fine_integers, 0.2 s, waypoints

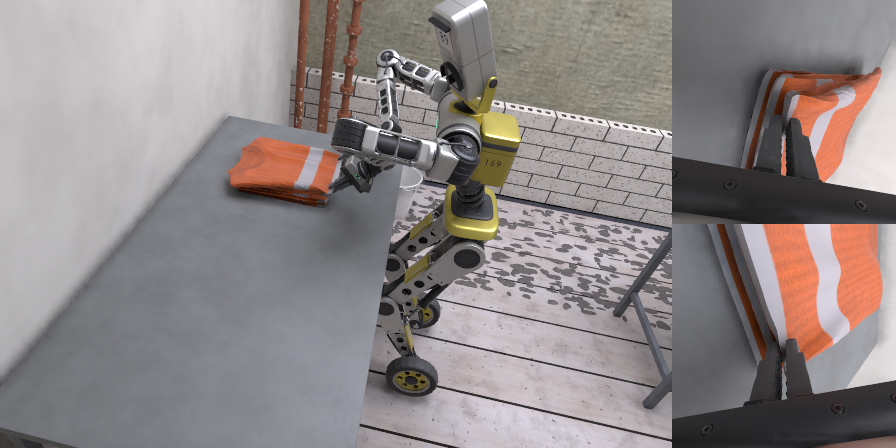R 398 -122 865, 72 2 -69, 69 1 72, 6. L 393 64 864, 72 2 -69, 69 1 72, 6. Base. Camera 220 1356 1778, 9 -77 -63, -98 -20 10
39788,-12232,86498,17319,17694,7524,626,39321,6357,86450,17323,17699,7514,645,0,0,0

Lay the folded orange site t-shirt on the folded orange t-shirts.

39757,-12198,86551,17327,17703,7511,1578,39328,6365,86512,17329,17710,7500,1741,-9,2,1
